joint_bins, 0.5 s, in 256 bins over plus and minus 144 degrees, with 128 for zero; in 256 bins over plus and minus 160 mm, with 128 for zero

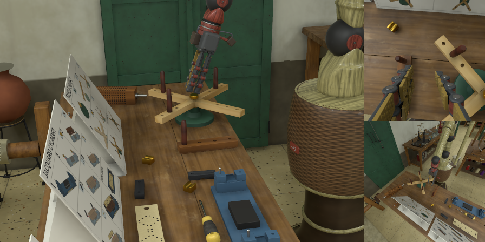R joints 6 -6 30 109 2 28 -5, 557 -46 978, 33 -1 -94, -5 -100 0, 38. Torso joints 151. Base. Camera 1078 1466 1536, -28 -88 -39, -95 32 -3

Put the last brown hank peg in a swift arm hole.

121 133 131 126 120 121 143 74 128 128 128 128
